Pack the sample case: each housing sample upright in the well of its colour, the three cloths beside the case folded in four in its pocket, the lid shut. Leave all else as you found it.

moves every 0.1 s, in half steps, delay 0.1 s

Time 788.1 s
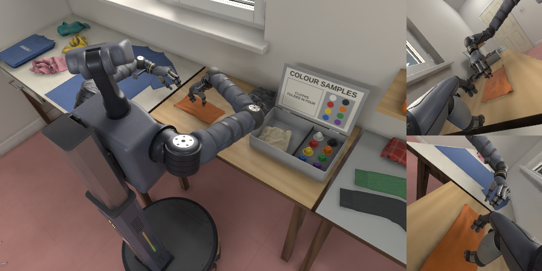C548 R473738516499600500424500565050t514515624i524579625m506579626r490540566l479539559e529688432 L441736551551582476425557534051t515486624i524420626m507420626r490460566l479461560e350700515

R522500480e520494480 L551498519494482514500t501503500i500497500m500497500
R524504479 L554498519496480516500t501504500i500497500m500497500
R524504479 L552498518496478516500t500504500i500496500m500496500
R522506480 L548498517494478514500
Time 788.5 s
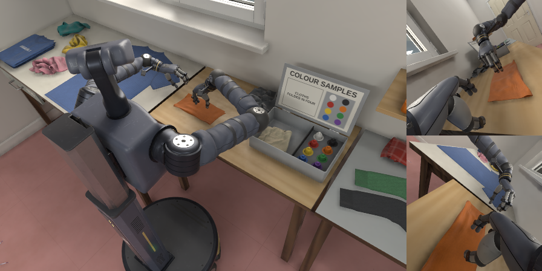C548 R478738513499600500424500565050t514515624i524579625m506579626r490540566l479539559e532688428 L451736555546586478416550522059t515490624i524416626m507416625r490460566l479461560e356699517

R520504483 L545496514494478514500t500504500i500496500m500496500
R520508483 L541498510493478516500t500504500i500497500m500497500e517480514
R518512484 L535498507494478517500t500505500i500495500m500495500
R515518487 L528498505494478517500
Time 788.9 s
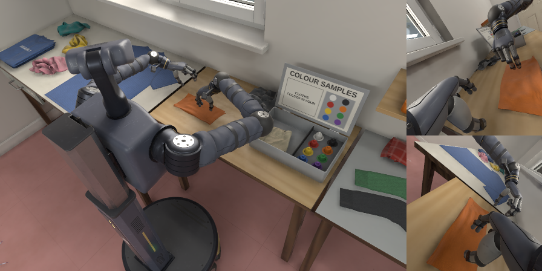C548 R482740509499600500424499565050t514515624i524579625m506579626r490540566l479539559e536689423 L460736558539590481409541506067t515494624i524412626m507412625r490460566l479461560e361697520

R511520489 L524498501494480514500t500505500i500495500m500495500
R510522490 L520500500494480514500
R508516494 L516508496493480513500
R504510499 L511516491492480511500
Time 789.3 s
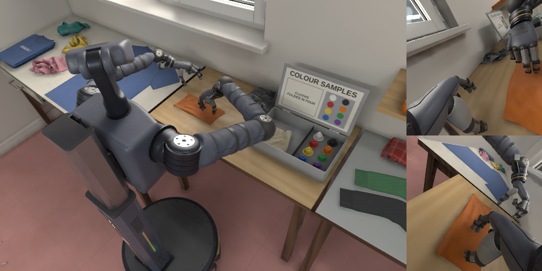C548 R485744506499600500424500565050t514515624i524579625m506579626r490540566l479539559e537691420 L466736559530594482405528488079t515500624i524406626m507406626r490460566l479461560e364693522

R501508499 L508528491493484510500
R499508499 L506532494493486507500
R500506500 L504528493496490504500
R500504500 L503518494497494503500
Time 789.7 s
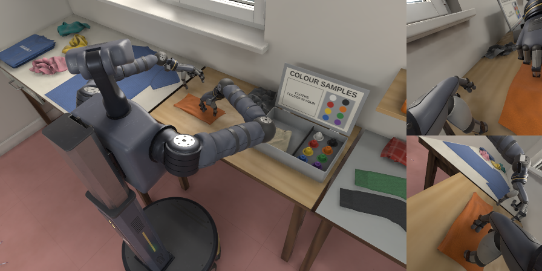C548 R486746506499600500424500565050t514515624i524579625m506579626r490540566l479539559e537692420 L467742557526594480405521475080t515501624i524406626m507406625r490460566l479461560e364693522

L501512496
L500510497
Rt501500500 L501506493
L501504490
